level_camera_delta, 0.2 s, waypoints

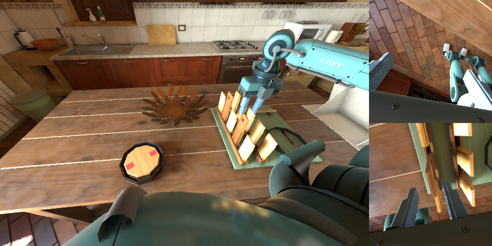R 238 288 359, 0 100 0, 100 0 10, 39. L -513 130 55, 0 100 0, 93 1 37, 110. Base. Head -21 45. Camera 508, 0 70 71, 100 0 0

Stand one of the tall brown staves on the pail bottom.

R502526500500501500487 L500500500 B500500500 E500500
